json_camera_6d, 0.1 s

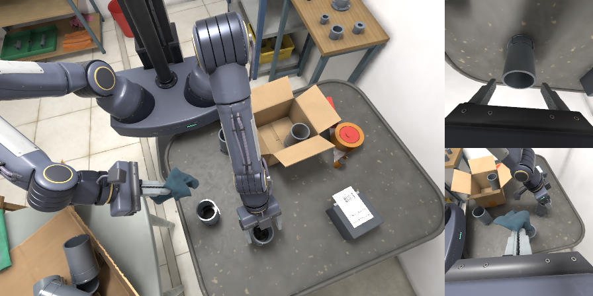R -143 101 564, 72 13 68, 22 89 -41, 3. L 125 253 691, 25 78 57, 92 -37 11, 89. Base. Camera 867, -5 -40 -91
{"right": {"position": [-0.143, 0.101, 0.564], "rotation": [0.655, -0.440, -0.614, 0.217, 0.888, -0.406], "gripper": 0.003}, "left": {"position": [0.125, 0.253, 0.691], "rotation": [-0.296, -0.497, 0.816, 0.923, -0.370, 0.109], "gripper": 0.089}, "base": [0.000, 0.000, 0.000]}

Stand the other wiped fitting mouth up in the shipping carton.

{"right": {"position": [-0.142, 0.101, 0.564], "rotation": [0.655, -0.439, -0.615, 0.216, 0.889, -0.404], "gripper": 0.000}, "left": {"position": [0.125, 0.244, 0.670], "rotation": [-0.357, -0.712, 0.604, 0.923, -0.369, 0.110], "gripper": 0.049}, "base": [0.000, 0.000, 0.000]}
